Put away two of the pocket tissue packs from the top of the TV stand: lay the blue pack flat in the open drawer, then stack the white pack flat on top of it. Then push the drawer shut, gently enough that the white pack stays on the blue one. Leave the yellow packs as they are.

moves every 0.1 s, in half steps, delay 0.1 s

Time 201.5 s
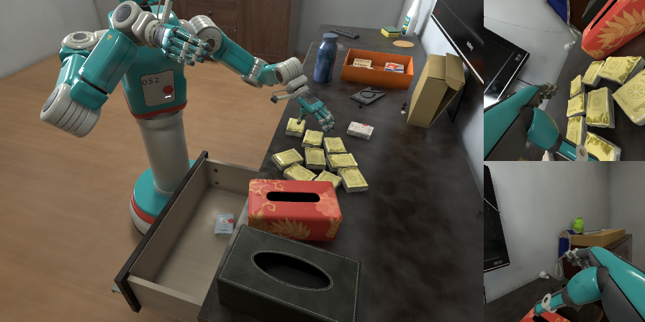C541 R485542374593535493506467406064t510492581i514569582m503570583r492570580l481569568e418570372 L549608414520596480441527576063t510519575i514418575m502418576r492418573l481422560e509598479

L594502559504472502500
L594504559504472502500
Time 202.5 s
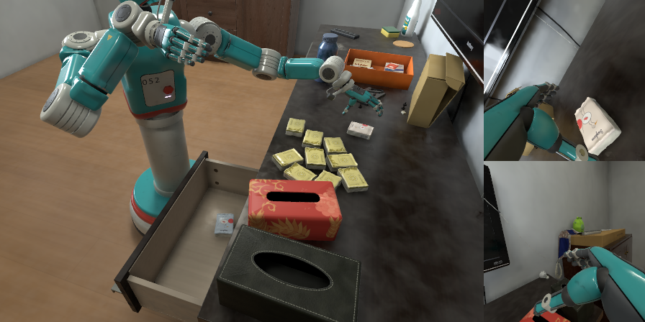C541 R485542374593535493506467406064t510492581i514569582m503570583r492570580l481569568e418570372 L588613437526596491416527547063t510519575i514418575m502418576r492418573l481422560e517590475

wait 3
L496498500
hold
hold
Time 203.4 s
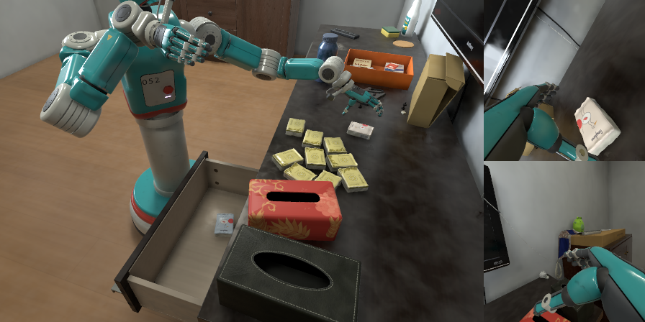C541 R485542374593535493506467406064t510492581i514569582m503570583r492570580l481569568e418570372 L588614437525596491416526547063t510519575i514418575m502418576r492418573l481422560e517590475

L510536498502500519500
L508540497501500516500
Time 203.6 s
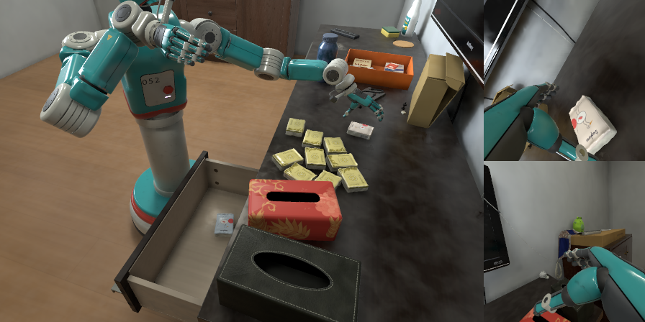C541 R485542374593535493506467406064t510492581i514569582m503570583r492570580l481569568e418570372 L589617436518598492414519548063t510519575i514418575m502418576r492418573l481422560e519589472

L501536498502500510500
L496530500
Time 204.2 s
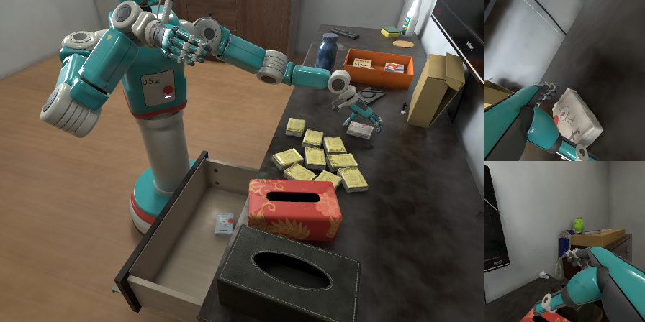C541 R485542374593535493506467406064t510492581i514569582m503570583r492570580l481569568e418570372 L590626436512599493413514548063t510519575i514418575m502418576r492418573l481422560e521588465

Lt500488507i500512508m500512507r500511507l500510508
Li500512507m500512506r500512507l500510508
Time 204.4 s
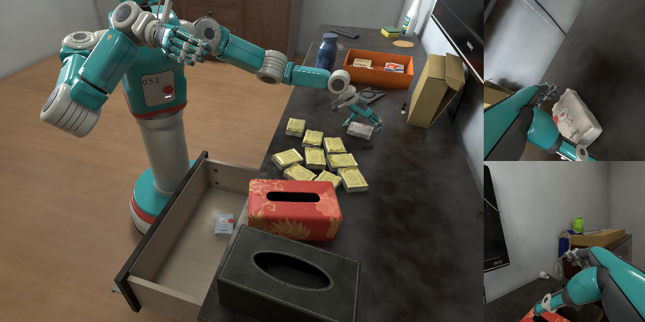C541 R485542374593535493506467406064t510492581i514569582m503570583r492570580l481569568e418570372 L590626436512599493413514548063t510519575i514421576m502421578r492420574l481424562e521588465

Lt500490505i500507504m500506503r500507503
Lt500494502i500505502m500505501r500505502
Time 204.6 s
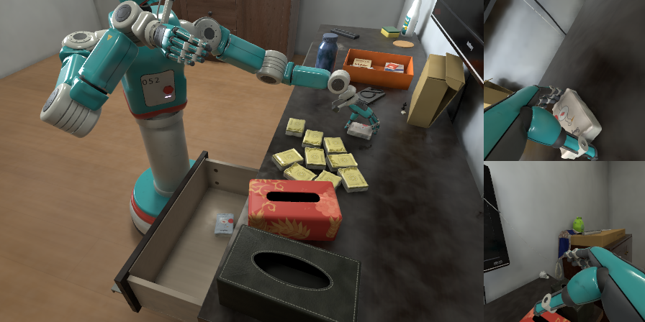C541 R485542374593535493506467406064t510492581i514569582m503570583r492570580l481569568e418570372 L590626436512599493413514548063t510510580i514429581m502429582r492428579l481431568e521588465

Lt500493502i500502501m500501500r500505501l500502501
L495494502t500493502i500502501
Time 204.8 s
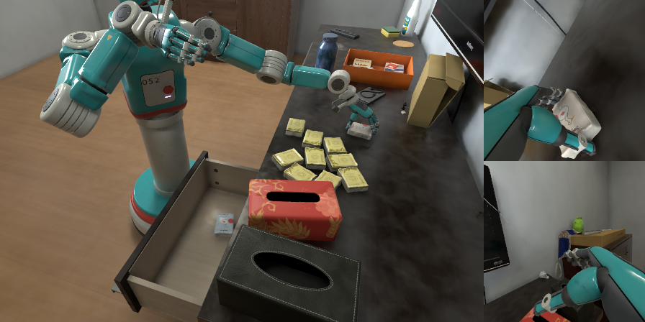C541 R485542374593535493506467406064t510492581i514569582m503570583r492570580l481569568e418570372 L590626436512599493413514548063t510508581i514430582m503430582r492430580l481433568e521588465

L495486502i500502500r500504500l500502501
L496474500t500495501
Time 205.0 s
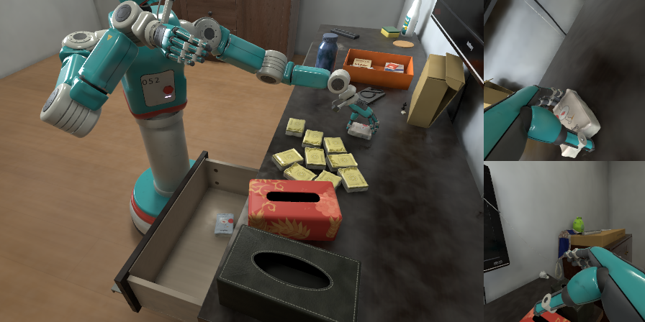C541 R485542374593535493506467406064t510492581i514569582m503570583r492570580l481569568e418570372 L590625436512599493413513548063t510505582i514431582m502431582r492432580l481434569e521588465

L497460501t500494501i500503501m500502501r500504500l500502501
L497452503i500503501m500503501r500504500l500502501
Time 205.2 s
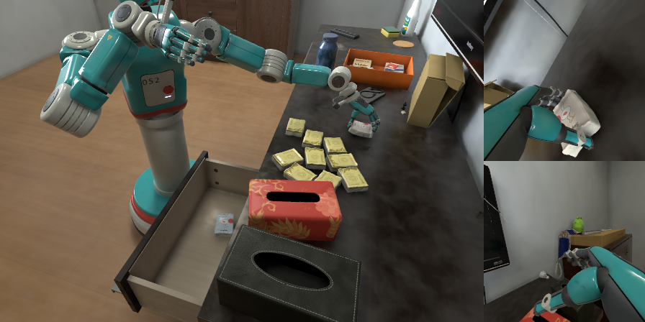C541 R485542374593535493506467406064t510492581i514569582m503570583r492570580l481569568e418570372 L590622436512599493413513548062t510504583i514432582m502431582r492433580l481435569e521588466

L495458502t499497500
L495468502i500502501m500501500
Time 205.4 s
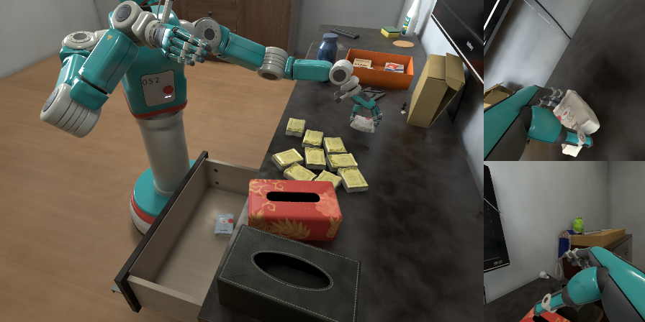C541 R485542374593535493506467406064t510492581i514569582m503570583r492570580l481569568e418570372 L590617436512599493413513548060t511502583i514433583m502432583r492435580l481436570e521586468

L495480502t499499500
Lr500503500l500501501
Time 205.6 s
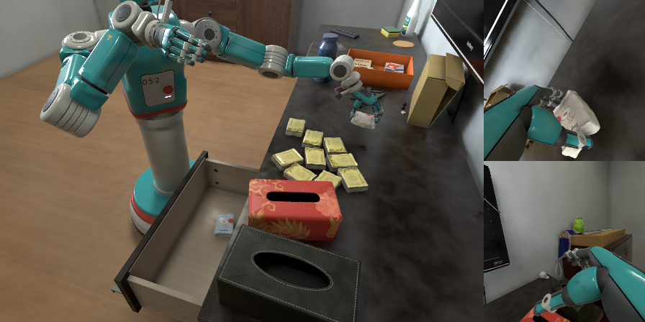C541 R485542374593535493506467406064t510492581i514569582m503570583r492570580l481569568e418570372 L590615436512599493413514548061t510503582i514433583m502433583r492435580l481436570e522585468

Li500501500
L497498501t500498500
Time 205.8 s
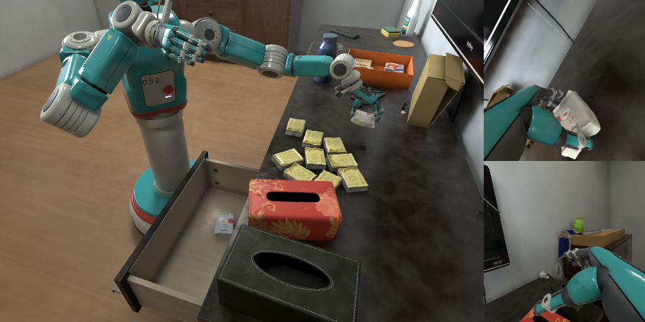C541 R485542374593535493506467406064t510492581i514569582m503570583r492570580l481569568e418570372 L590614436512599493413514548062t510504582i514433583m502432583r492436580l481437570e522585469

hold
hold
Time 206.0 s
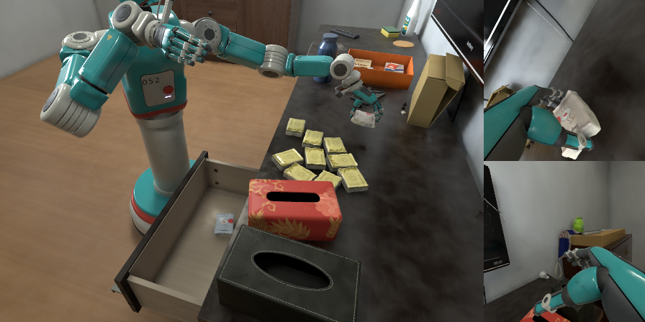C541 R485542374593535493506467406064t510492581i514569582m503570583r492570580l481569568e418570372 L590614436512599493413514548062t510505582i514433583m502433583r492436580l481438571e522585469

Lm500501500
R496506500497498501500 L490494498500502500500r500503501
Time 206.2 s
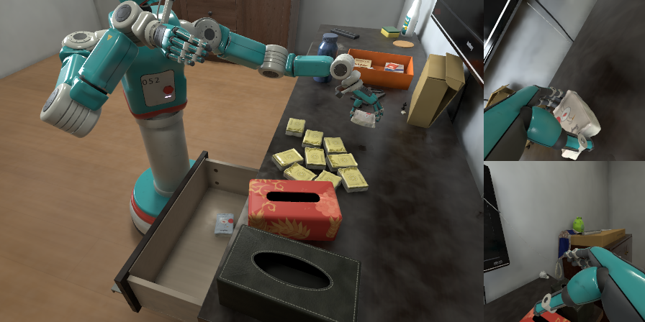C541 R485542374593535493506467406064t510492581i514569582m503570583r492570580l481569568e418570372 L590614436512599493413514548062t510505581i514433583m502433583r492436580l481438571e522585468

R493520497496496505500 L476488491500506500500
R491536491491494509500 L455480479499512497500i500501500
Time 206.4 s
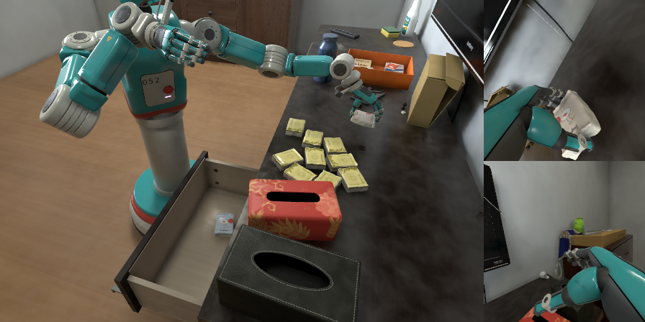C541 R485543374593536494507465406064t510492581i514569582m503570583r492570580l481569568e418571372 L589614435511599493414513549062t510505581i514433583m502433583r492437580l481438571e522585469

R489548491488492512500 L434474467499518497500
R487556490485488513500 L418476458498522495500
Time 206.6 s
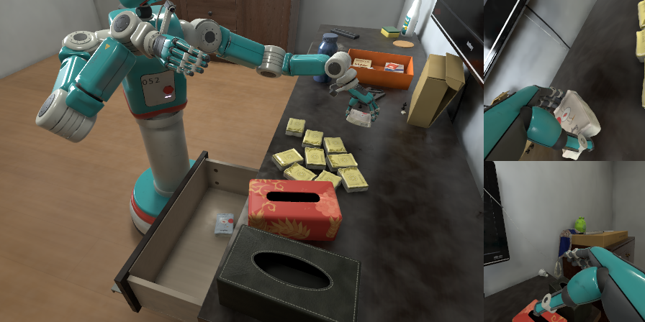C541 R484548373592539495511463408064t510492581i514569582m503570583r492570580l481569568e415573371 L584611433512599492417514553062t510505581i514433583m502433583r492437580l481438571e520586472

R485564489484488515500 L407482453495526491500l501500500
R481568489484488517500e444528507 L403488451494530489500t500496501
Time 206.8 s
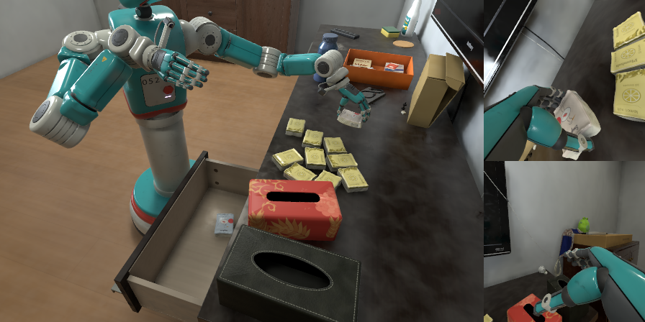C541 R483554372590544497517458411064t510492581i514569582m503570583r492570580l481569568e410577372 L575609428514599490422517560062t510505581i514433583m502433583r492437580l481438571e518589476

R478570490484488517500e443524509 L403492451494530489500
R478570490486488516500e444522512 L404494450494530489500
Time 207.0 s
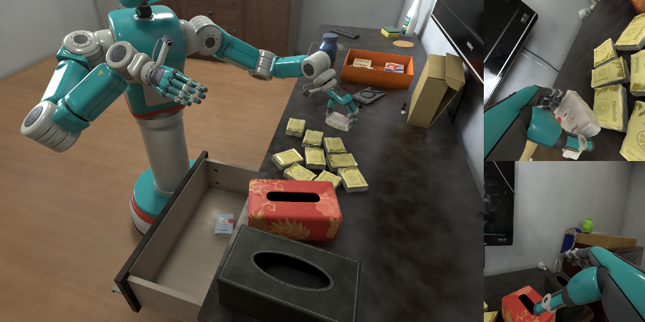C541 R481562370587549497523454414064t510492581i514569582m503570583r492570580l481569568e404580372 L565608423517598487430521568062t510505582i514433583m502433583r492437580l482439571e515592478

R476574491487490514500e446524517 L404496450494532489500l499500500
R470574493488490512500 L403496451494532489500
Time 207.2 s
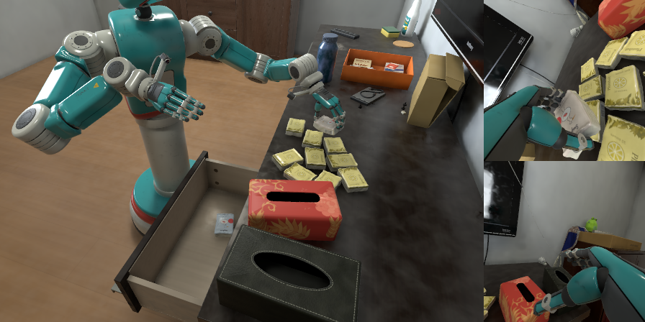C541 R479570369584554498529451418064t510492581i514569582m503570583r492570580l481569568e398583374 L555608417519597483438525575061t511505582i514433582m502433583r492437580l482439571e512595480

R467574496488490512500 L403496451494530489500
R466572498488492512500 L406498450497530492500e490520482
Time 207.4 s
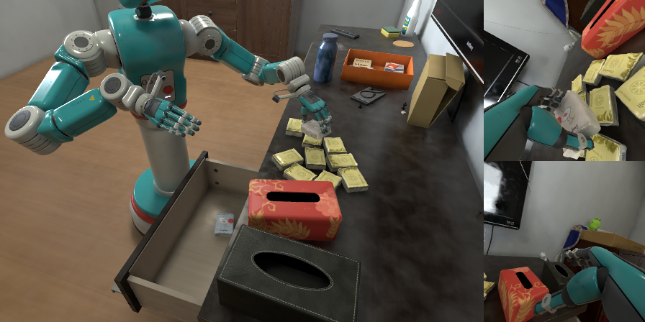C541 R476578369582557499535449421064t510492581i514569582m503570583r492570580l481569568e392585376 L545608412521595479449529581061t511505582i514433582m502433583r492437580l482439571e510597480

R464572501488492512500 L409498449502530501500e503512469
R461572504488490512500 L409498449508532506500e515504458
